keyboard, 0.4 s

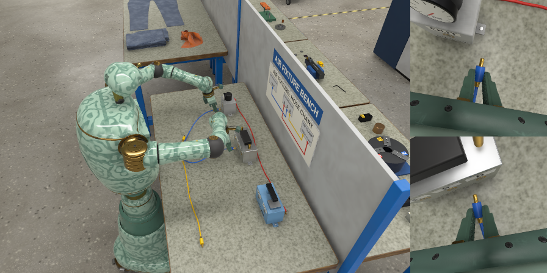R 96 1201 1177, 30 95 3, 8 0 -100, 15. L 27 1201 1519, 29 96 5, 20 -1 -98, 15. Base. Camera 1281, -2 69 73, 100 3 0

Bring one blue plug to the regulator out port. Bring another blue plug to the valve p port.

R> a5 f9 w19 q3 x14 L> a6 f10 w29 x15
